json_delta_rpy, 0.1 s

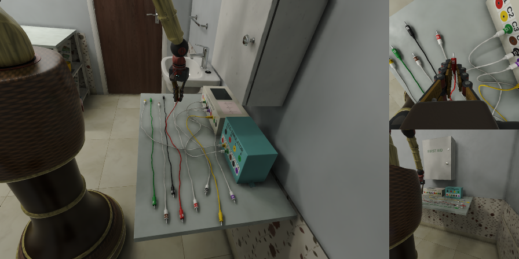R 668 82 89, 11 11 -99, 70 -71 0, 11. Base. Camera 207 -769 604, 46 66 -60, 86 -50 11

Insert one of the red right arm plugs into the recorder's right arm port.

{"arm": {"position": {"x": 7.9, "y": -20.5, "z": 1.1}, "rotation": {"roll": -0.2, "pitch": 0.0, "yaw": -9.8}, "grip": 0.00}}
